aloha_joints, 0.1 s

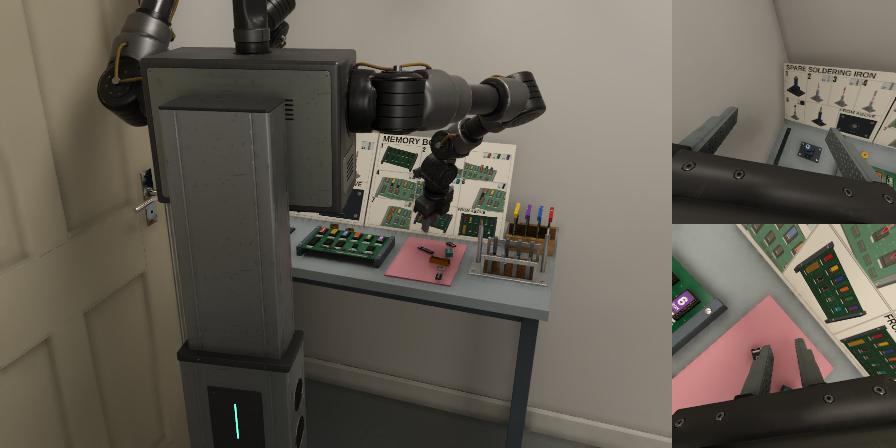R joints 84 43 -123 96 -33 -22 -97, 581 -316 76, 40 9 -91, 74 -62 27, 28. L joints 145 -2 -125 121 -73 -4 -167, 553 141 498, 74 31 -60, 5 -91 -41, 110. Torso joints 840. Base. Camera -1029 -364 749, 90 18 -39, 19 -98 -1
[2.535, -0.038, -2.186, 2.105, -1.270, -0.079, -2.906, 1.00, 1.470, 0.752, -2.147, 1.667, -0.580, -0.386, -1.685, 0.26, 0.840, 0.000, 0.000, 0.000]

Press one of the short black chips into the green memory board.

[2.533, -0.032, -2.190, 2.108, -1.268, -0.083, -2.908, 1.00, 1.420, 0.830, -2.100, 1.463, -0.511, -0.030, -1.717, 0.26, 0.840, 0.000, 0.000, 0.000]
